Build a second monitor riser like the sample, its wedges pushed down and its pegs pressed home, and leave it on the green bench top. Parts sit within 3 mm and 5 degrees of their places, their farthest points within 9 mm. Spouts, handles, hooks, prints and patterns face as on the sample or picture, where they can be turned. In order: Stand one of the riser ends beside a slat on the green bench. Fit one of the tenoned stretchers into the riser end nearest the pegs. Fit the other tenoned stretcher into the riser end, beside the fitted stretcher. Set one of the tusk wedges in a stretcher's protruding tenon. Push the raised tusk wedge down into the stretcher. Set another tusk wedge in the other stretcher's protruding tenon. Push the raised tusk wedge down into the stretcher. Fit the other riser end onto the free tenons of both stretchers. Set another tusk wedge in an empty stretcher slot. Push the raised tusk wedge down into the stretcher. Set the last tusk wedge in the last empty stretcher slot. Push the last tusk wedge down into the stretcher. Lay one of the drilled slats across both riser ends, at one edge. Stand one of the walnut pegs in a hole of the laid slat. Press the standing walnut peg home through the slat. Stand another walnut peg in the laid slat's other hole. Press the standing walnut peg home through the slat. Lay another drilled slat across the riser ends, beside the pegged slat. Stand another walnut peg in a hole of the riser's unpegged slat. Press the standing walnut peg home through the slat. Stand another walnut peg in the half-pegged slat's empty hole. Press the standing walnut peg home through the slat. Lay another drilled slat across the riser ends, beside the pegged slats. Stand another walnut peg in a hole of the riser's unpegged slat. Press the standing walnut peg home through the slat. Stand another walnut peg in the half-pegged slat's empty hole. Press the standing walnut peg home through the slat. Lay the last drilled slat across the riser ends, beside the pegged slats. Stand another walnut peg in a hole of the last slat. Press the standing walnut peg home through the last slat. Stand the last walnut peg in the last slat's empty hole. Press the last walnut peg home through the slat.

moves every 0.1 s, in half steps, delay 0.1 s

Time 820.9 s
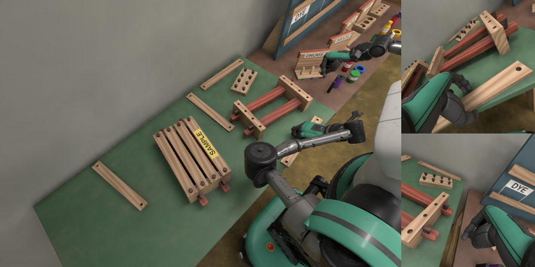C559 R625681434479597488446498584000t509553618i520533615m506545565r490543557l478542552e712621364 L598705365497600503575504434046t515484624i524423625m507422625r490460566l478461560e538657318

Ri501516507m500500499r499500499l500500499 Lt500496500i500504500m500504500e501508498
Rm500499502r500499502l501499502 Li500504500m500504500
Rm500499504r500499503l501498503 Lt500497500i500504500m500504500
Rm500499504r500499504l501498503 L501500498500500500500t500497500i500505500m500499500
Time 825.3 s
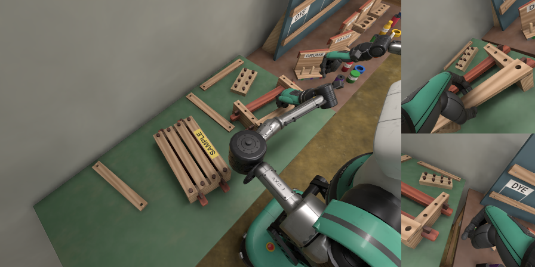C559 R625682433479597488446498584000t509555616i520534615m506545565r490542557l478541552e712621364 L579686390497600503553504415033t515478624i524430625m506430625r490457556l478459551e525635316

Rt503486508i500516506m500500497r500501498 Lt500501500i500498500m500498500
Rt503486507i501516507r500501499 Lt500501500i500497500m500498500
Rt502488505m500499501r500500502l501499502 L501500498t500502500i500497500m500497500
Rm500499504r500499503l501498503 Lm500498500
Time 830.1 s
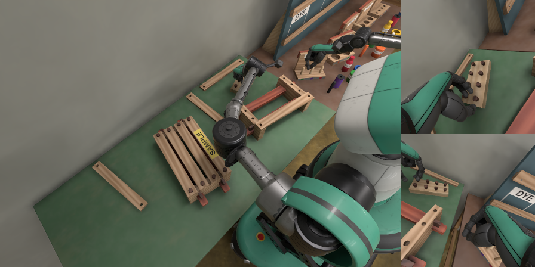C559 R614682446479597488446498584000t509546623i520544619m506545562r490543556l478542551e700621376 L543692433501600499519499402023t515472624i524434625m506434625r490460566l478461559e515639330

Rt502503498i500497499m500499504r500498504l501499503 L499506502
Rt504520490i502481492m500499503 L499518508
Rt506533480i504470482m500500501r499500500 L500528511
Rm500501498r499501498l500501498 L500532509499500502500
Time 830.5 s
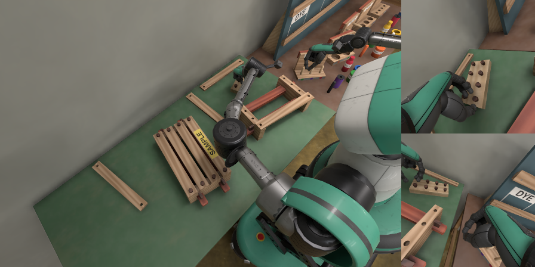C559 R613682446479597488446498584000t512541624i521549621m506544566r490542559l479541553e701621376 L543693433501600499519499402023t515472624i524434625m506434625r490460566l478461559e515640330

Rt508520490i506483490m500500497r500501497 L500528504t500495500i500505500m500505500
Rt505501501i501502502m500500497 L499516502
Rt504492506i501511506m500500497r500501498l500501498 L500508500i500505500m500505500
Rt503486508i500517507r500501498 Lt500496500i500505500m500505500
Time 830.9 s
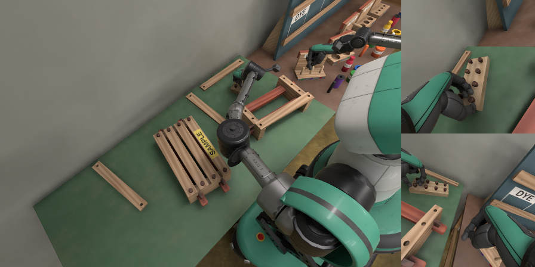C559 R614682446479597488446498584000t509553617i521533614m506545565r490542557l478542552e700621376 L543700435500600499519499402017t515469624i524437625m506437625r490460566l478461559e518643331

Rt503486507i501517507 Lt500496500i500505500m500505500
Rt502488505m500499501r500500501l501499501 Lt500496500i500505500m500505500
Ri501507503m500499503r500499503l501498503 Lt500501500m500501500
Rt502503498i500497499m500499505r500499504l501498504 Lt500496499i499502499m500502499
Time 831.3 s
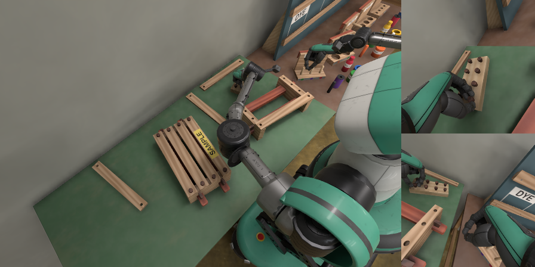C559 R614682446479597488446498584000t510540625i521550622m506545562r490543555l478542550e701621376 L543700435500600499519499402009t515466625i524442626m506442626r490460566l478461559e518643331

Rt504521490i502481491r500499503 Lt501491497i499503498m500503498r500500497l501499498
Rt506533480i504470482m500500501r500500501l500500501 L500488500t501488496
Ri507472482m500500497r500501498l500501498 L501462498t501492497r500500497l501499497
Rt508520490i506483490 L501438492500504500500t500493498r500500497e484468493
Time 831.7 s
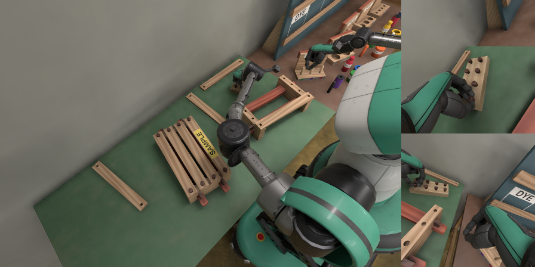C559 R614682446479597488446498584000t508545622i518544620m506544567r490542560l479540554e701621376 L543699435500600499519499402007t516465624i524442625m506443625r490460564l479460558e518643331

Rt505501501i501502502m500500497r499501497 L504422477500514500500i499505499m500504498r500500497l500500498e468460483
Rt504492506i501512506m500500497l500501498 L508422453500520500500r500500497l500500498
Rt503486507i500517507r499501498 L512436424500524500500t500492498r500500497l500500498
Rt503486507i501517507 L514452405500524500500t501490497m499505498l500499498
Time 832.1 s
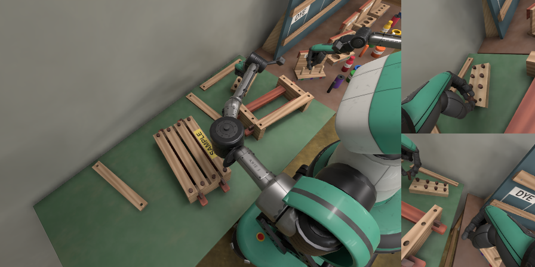C559 R614682446479597488446498584000t509552619i520535616m506545564r490543557l478542552e701621376 L544684430500600500511500401007t515465624i524443625m506443625r490460561l479460555e511635328

Rt502488505m500499501r500499501l501499501 L514464395500522500500i499505498r500499497l500499498
Rm500499503r500499503l501499502 L516470391499520497500l500499498e440488429
Rt502503498i500497499m500499504r500498504l501499503 L516474391498518499500l500499498e448486431
Rt504521490i502481491m500500504 L516476391498518499500i498505498r499499499e455490429
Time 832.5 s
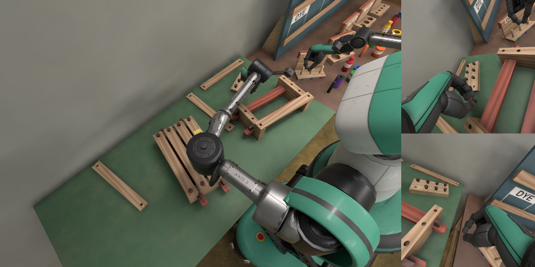C559 R613682446479597488446498584000t511539625i521551622m506545563r490543556l478542551e701621376 L546676411499600501496501400006t515464624i524443625m506443625r490459558l479459553e496633313

Rt506533480i504469482m500500501r500500501 L514480390498518499500e460496427
Ri507472483m500501498r500501498l500501498 L514480390498518499500e465496427
Rt507520490i506483490m500500497 L515486393496518498500r500498499e469498427
Rt505501501i501503501m500500497r500501497 L512502414496516498500e479504440
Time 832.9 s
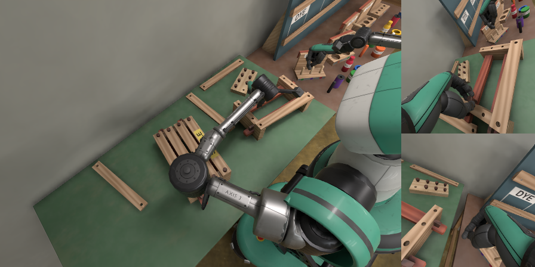C559 R614682446479597488446498584000t509552618i520536616m506544567r490542559l479541554e700621377 L549671388500600502483502401006t515464624i524443625m505443625r490458557l478458551e487631297

Rt504492506i501512506m500500497r500501498l500501498 L507530450498510499500e489514462
Rt503485508i500517508r500501498 L505542480
Rt503485507i501517507l500500499 L502524495
Ri501513505m500499501r500499501l501499501
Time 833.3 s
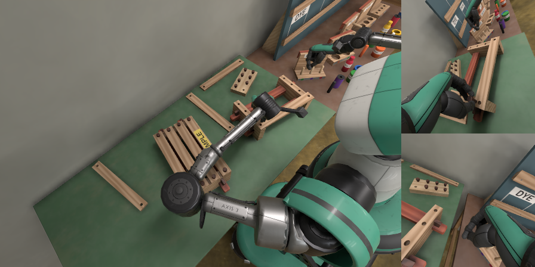C559 R614682446479597488446498584000t509550620i520539617m506546563r490543556l478543551e700621376 L552675372500600501474501403006t515464624i524442625m505443625r490457556l478458551e484634288

Rm500499503r500499503l501498503
Rt502503499i500497500m500499504r500499504l501498504
Rt503521490i502481492m500499503r500499503
Rt506534480i505469482m500500501r500500501l500500501 L498508499501500498500
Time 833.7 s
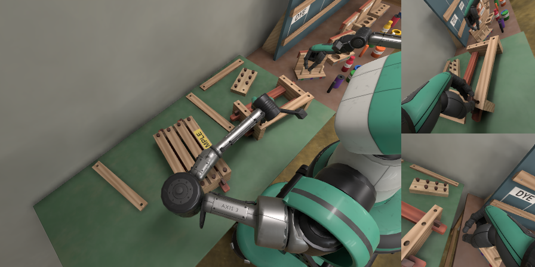C559 R614682446479597488446498584000t512539625i521551622m506544565r490542558l478541553e701621376 L552676372500600501474501403006t515464624i524442625m505443625r490457556l478458551e484634288

Rt506530482m500501497r500501497l500501498 L498514499502500495500
Rt508519490i506484490m500500497r500501497 L498516499
Rt505500501i501503501m500500497 L498512499
Rt504491506i501512506m500500497r500501498l500501498 L500510500
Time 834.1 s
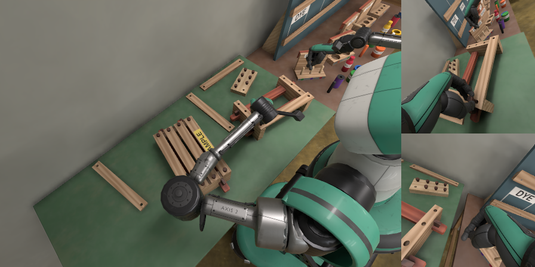C559 R613682446479597488446498584000t509555616i521531613m506545565r490543557l478541552e701621376 L552678372503600502474502403006t515464624i524442625m505443625r490457556l478458551e484636287

Rt503485508i500518508r500501498 L500510500
Rt502486507i500517507 L500510500t500491497i499506498
Ri501513505m500499502r500499501l501499501 L501508498
Rm500499504r500499503l501499503
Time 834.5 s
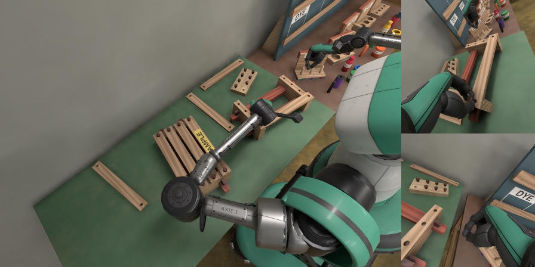C559 R614682446479597488446498584000t509545623i520545619m506545562r490543556l478542550e701621376 L551680372503600502474502403006t515464624i524443625m505443625r490457556l478458551e484637286

Rt503505498i501495499m500499505r500498504
Rt505522489i503480491l500499502
Rt507534479i505469481m500500501r499500500
Rt506528483i505474484m500500497r500501497l500501498 Lt500493498i499504499m500503499
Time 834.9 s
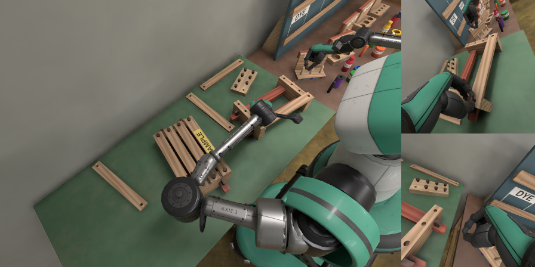C559 R614682446479597488446498584000t511543624i520547621m506544567r490541559l478541553e701621376 L552681372503600502474502403006t515464624i524443625m505443625r490457556l478458551e484638286

Rt508517492i506486492l501501498 L500498500t500498500i500501500m500501500
Rt505499502i500504502m500500497 Lt500501500i500499500m500499500
Rt504491506i501512506m500500497r500501498l500501498 Lt500501500i500499500m500499500
Rt503485508i500518508r499501498 Lt500502500i500498500m500498500
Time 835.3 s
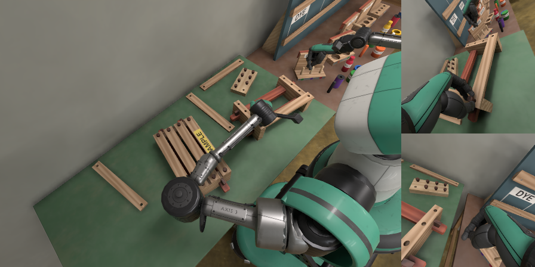C559 R614682446479597488446498584000t509553618i520534615m506545564r490542557l479541552e701621376 L552681372503600502474502403008t515465624i524442626m505443625r490457556l478458551e484638286

Ri501516507r499501499l500500499
Rm500499502r500499502l501499502 Lm500498500
Rt503494502m500499504r500499503l501499503
Rt502506497i501495498m500499504r500499504l501499504 Li500499500m500498500r500502503l501502502
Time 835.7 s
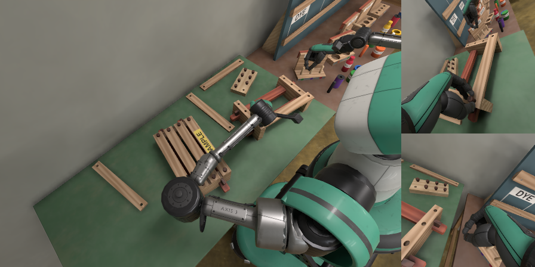C559 R614682446479597488446498584000t511539625i521550622m506545563r490543556l478542551e701621376 L552681372503600502474502403012t515467624i524440626m505441625r490457556l478458551e484638286

Rt504522489i503480491m500500503 Lr500501503l501503503
Rt506534479i504469481m501500500r500500501l500500501 L500498500t500501500i500499500m501499500r500502507l500501504
Rt506529482i505473483m500500497r500501497l500500498 L500492500499500502500r500500504l500501503
Rt508517491i506486491r500501497 L502484501498500504500r500501502
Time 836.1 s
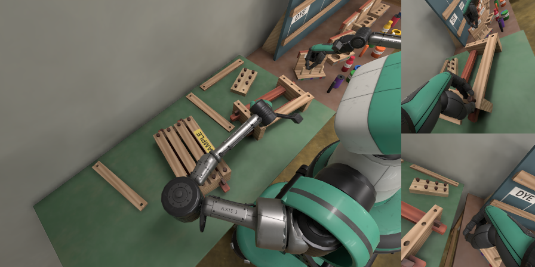C559 R614682446479597488446498584000t508547621i519542619m506544567r490542560l479541554e701621376 L552681372503600502474502403013t515467624i524439626m506439625r490458560l479461554e484638286

Rt505500502i500504502m500500497l500501498 L502480501498500504500r500500502l500500502
Rt504492506i501512506m500500497r500501498l500501498 L502482501497500503500t500497500i500504500m500503500r500501504l501500504
Rt503485508i500518508r500501498l500501498 L500486500t500495500i500506500m500505500
Ri500517507 Li500506500m500505500
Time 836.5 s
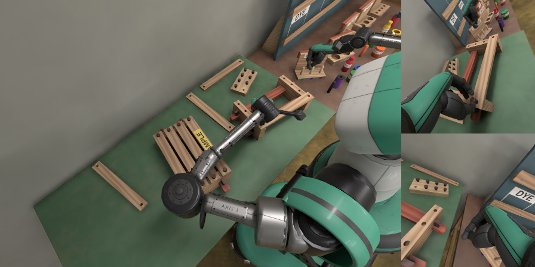C559 R614682446479597488446498584000t509553619i520535615m506545564r490543557l478541552e701621376 L552677372500600500474500403013t515468624i524439626m506439625r490459564l478461557e484635288

Rt502488505i501513506m500499502r500499501l501500501 Lt500496500i499506500m500506500l500500501
Ri501507503m500499504r500499503l501499503 L500502500t500496500i499506500m500506500
Rt503505498i501495499m500499504r500498504l501499504 L500504500t500496500m500505499
Rt504522489i503479490m500500503 L500508500t500496500i500503499
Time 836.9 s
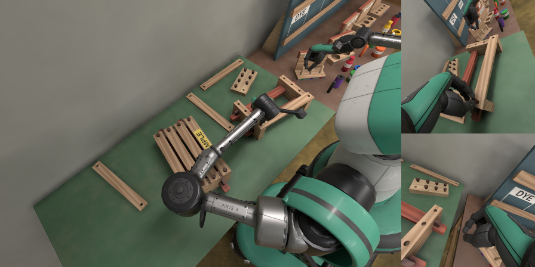C559 R613682446479597488446498584000t511539625i521551622m506544564r490543557l478541552e701621376 L552676372500600500474500403001t515462624i524447626m506446626r490460566l479461560e484635289

Rt506534479i504469481m500501500r499500500l500500501 L500510500t500499500i500502499
Rt506529482i505473483m500500497r500501497l500501498 L500512500t501489496i499506498m499506498r500500499l500500499
Rt508516492i506487492m500500497 L500516500t503475489i497511495m499512494r500500497l500500497
Rt504499502i500504502m500500497 L500522500t506462479i495516491m498517490l501500497
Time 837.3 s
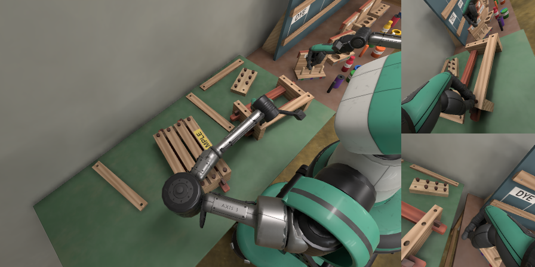C559 R614682446479597488446498584000t509555616i521532614m506545566r490542558l478541553e701621376 L552678372500600500474500403000t515460625i523452625m506450624r490460566l479461560e484636289

Rt504491506i501512506r500501498l500501498 L500526500t506464479i494519490r500500497
Rt503485508i500518508m500500497r499501498 L501526498t504469483i495516492m497513492r500500497l501499497
Ri500517507l500500499 L500524500t503476488i495514494m498510495
Ri501513505m500499501r500499502l501499501 L497524501t503481491i496512495m499507496r500500497
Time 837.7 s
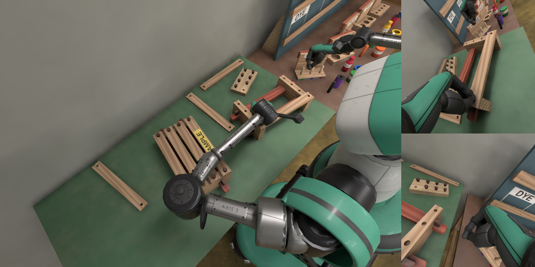C559 R614681446479597488446498584000t510550620i520539617m506545563r490543556l478542551e700621376 L552682372500600500474500403000t515456623i524452625m506453623r490460562l479461556e484638288

Ri501507503m500499504r500499503l501498503 Lt502486494i497509496m499505497r500499498l500499499
Rt502504499i502496499m500499505r500499504l501498503 Lm499504498
Rt503521490i503480491 Lt502485494m500505498
Rt506534480i504469481m500500501r500500501l501500500 Lt502483493i497509496
